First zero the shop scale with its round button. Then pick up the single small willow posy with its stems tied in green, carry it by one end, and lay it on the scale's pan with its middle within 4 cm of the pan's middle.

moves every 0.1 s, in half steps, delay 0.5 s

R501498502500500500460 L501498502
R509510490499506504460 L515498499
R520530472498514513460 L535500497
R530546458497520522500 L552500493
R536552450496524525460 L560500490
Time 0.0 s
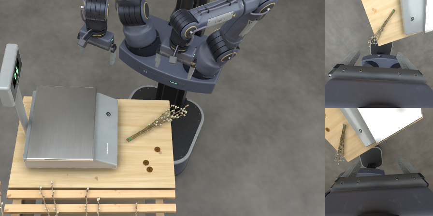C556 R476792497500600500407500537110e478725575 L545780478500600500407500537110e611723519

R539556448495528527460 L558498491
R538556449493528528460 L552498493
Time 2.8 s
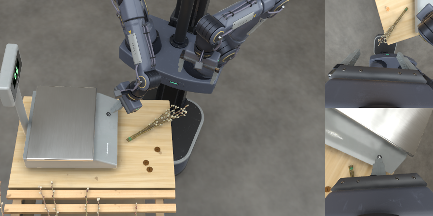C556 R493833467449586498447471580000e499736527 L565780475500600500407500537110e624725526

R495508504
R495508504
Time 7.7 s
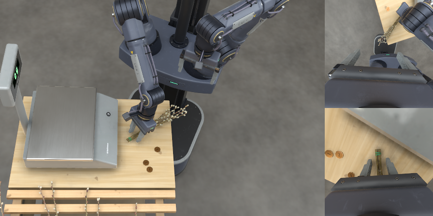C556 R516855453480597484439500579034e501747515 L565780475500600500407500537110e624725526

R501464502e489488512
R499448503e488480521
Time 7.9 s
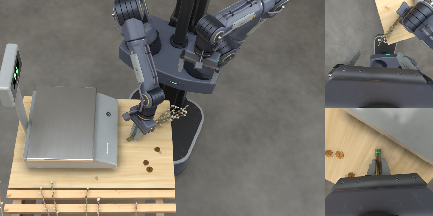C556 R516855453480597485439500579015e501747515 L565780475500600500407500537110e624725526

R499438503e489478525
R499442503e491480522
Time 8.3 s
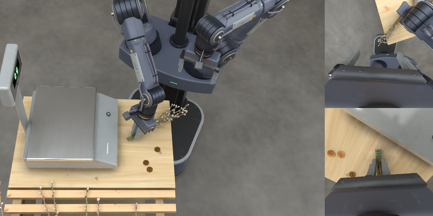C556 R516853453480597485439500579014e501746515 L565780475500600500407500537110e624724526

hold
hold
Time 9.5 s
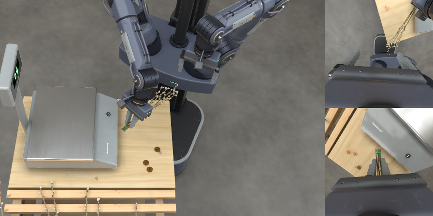C556 R508827449483596480423500564014e492738526 L565780475500600500407500537110e624724526

R424484465500464500500
R422488463498462501500
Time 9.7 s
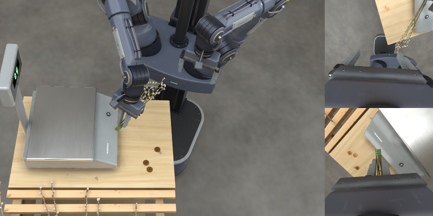C556 R501822445486597478415500553014e487738528 L565780475500600500407500537110e624724526

R423494465498462501500
R423500465501464502500
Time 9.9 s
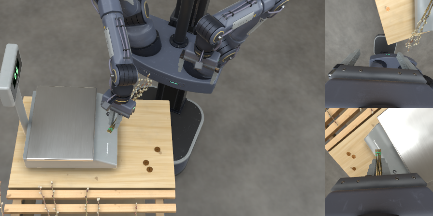C556 R494819441489597476409500541014e482739528 L565780475500600500407500537110e624724526

R423508465501464502500
R426516464500466500500
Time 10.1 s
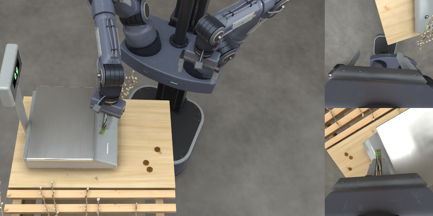C556 R486816438493597476404500529014e477742528 L565780475500600500407500537110e624724526

R437526471498476501500
R447534476498486501500
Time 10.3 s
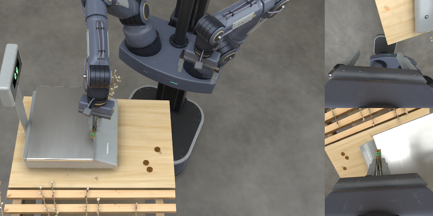C556 R477816434496597474401500516014e473745526 L565780475500600500407500537110e624724526

R461538484
R473538490
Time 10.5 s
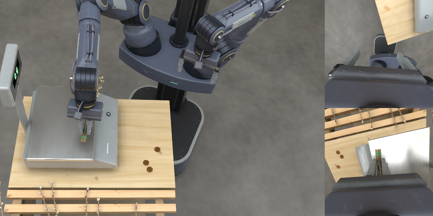C556 R469816430499597475400500503014e470749524 L565780475500600500407500537110e624724526

R486534496
R496526499
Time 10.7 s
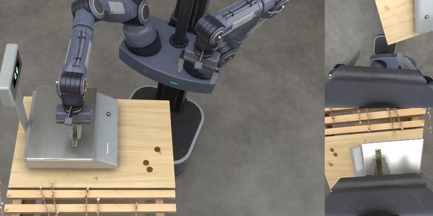C556 R462818426503597475400500491014e467756520 L565780475500600500407500537110e624724526

R501514502
hold
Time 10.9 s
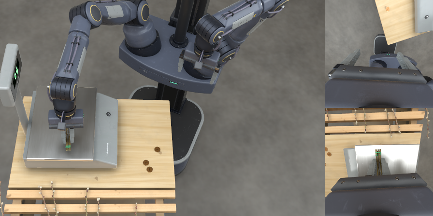C556 R456822423503597474401500487014e465761517 L565780475500600500407500537110e624724526

hold
hold
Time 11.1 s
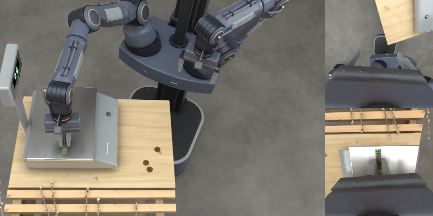C556 R454826422503597474401500487014e464764515 L565780475500600500407500537110e624724526

hold
hold
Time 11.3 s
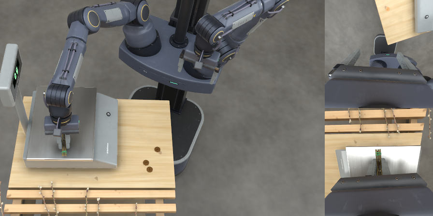C556 R454829422503597474401500487015e463765515 L565780475500600500407500537110e624724526

hold
R503498501
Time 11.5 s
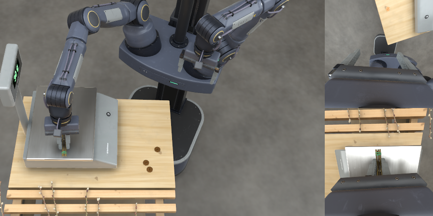C556 R454829422503597474401500487014e463766515 L565780475500600500407500537110e624724526

hold
hold
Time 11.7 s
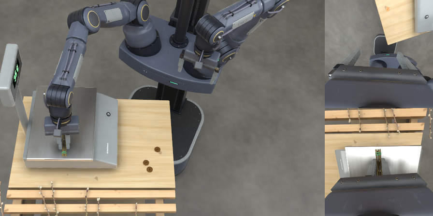C556 R454829422503597474401500487014e463766515 L565780475500600500407500537110e624724526

hold
R501498502500498500530
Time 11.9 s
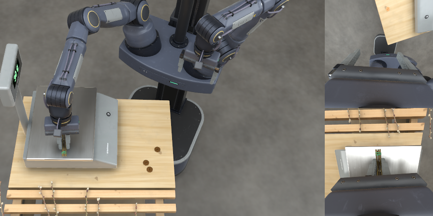C556 R454829422503597474401500487014e463765515 L565780475500600500407500537110e624724526

hold
R501498502500500500500
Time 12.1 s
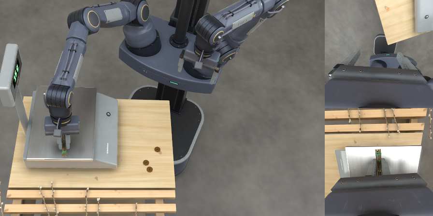C556 R454829422503597474401500487014e463765515 L565780475500600500407500537110e624724526

hold
hold
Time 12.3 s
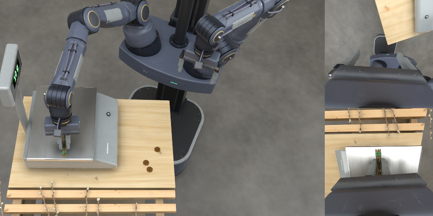C556 R454829422503597474401500487014e463765515 L565780475500600500407500537110e624724526

hold
R501486504
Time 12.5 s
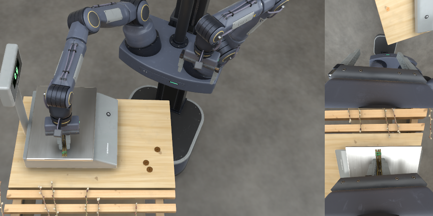C556 R454829422503597474401500487015e463766515 L565780475500600500407500537110e624724526

R502466506e499496503
R503444509
